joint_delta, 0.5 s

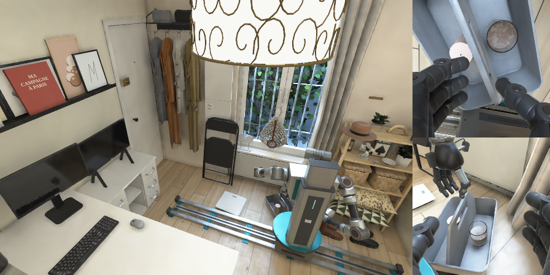R joints -51 19 -24 118 -31 11 112, 273 -120 378, 77 58 -26, 60 -80 0, 99, tips 0 -60 145, 23 58 147, 0 58 147, -23 58 147. L joints 49 27 -87 93 -128 77 -20, 405 89 275, 0 0 -100, 1 -100 0, 31, tips 0 26 144, 23 -22 146, 0 -23 146, -23 -23 146. Torso joints 312. Base. Camera -1487 519 2060, 84 20 -51, 23 -97 -1

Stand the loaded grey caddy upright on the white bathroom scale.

R500500500500500500500501t500499500i500500500m500500500r500500500 L452493545474467505711503t500501501i500498501m500498501r500498501 B500500500
